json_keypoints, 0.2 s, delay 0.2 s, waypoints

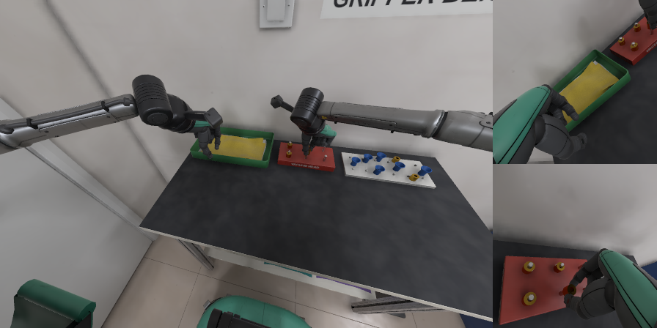R 616 -64 68, -1 0 -100, 81 -58 -1, 4, tips 15 33 124, 16 59 125, 7 45 63, -10 43 56, -22 42 51. L 493 217 129, 0 0 -100, -99 12 0, 12, tips 15 -27 124, 15 -66 126, 6 -43 74, -10 -40 66, -21 -39 60. Base. Head 14 35. Camera 173 22 446, 65 20 -73, 24 -97 -5
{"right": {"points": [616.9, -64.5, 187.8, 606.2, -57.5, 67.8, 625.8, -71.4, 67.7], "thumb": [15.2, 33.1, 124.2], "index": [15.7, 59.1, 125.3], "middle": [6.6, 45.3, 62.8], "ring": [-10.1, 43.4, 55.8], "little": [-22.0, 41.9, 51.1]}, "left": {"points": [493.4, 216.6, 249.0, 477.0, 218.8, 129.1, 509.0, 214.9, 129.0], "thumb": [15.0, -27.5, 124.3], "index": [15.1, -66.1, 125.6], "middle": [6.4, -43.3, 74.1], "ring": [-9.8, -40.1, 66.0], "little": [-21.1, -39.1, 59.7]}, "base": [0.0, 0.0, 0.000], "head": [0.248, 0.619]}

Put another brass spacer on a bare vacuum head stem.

{"right": {"points": [616.9, -64.7, 179.7, 608.0, -58.9, 59.8, 624.3, -70.5, 59.7], "thumb": [17.0, 48.7, 119.0], "index": [18.8, 43.4, 119.8], "middle": [6.6, 45.2, 62.6], "ring": [-10.3, 43.7, 55.6], "little": [-21.5, 41.5, 51.2]}, "left": {"points": [493.8, 216.3, 249.1, 476.9, 218.8, 129.2, 508.9, 214.8, 129.0], "thumb": [14.9, -27.6, 124.3], "index": [14.7, -66.6, 125.1], "middle": [6.4, -43.4, 74.3], "ring": [-9.8, -40.0, 65.4], "little": [-20.8, -39.0, 59.7]}, "base": [0.1, -0.3, 0.000]}
